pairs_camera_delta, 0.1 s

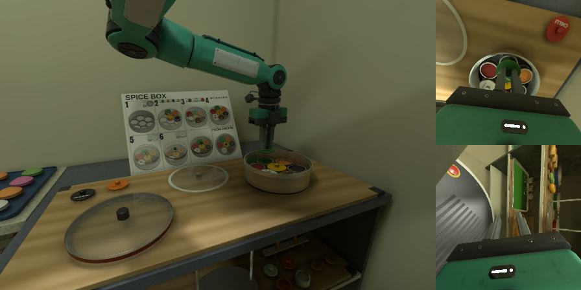R 186 555 251, -68 39 62, -37 -91 16, 34. L 157 0 657, 1 95 31, 93 -12 34, 13. Base. Camera 1127, -2 -95 -31

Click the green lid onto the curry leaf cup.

R: position x=+0 y=+0 z=+0 | L: position x=+2 y=+19 z=+7 grip=-13
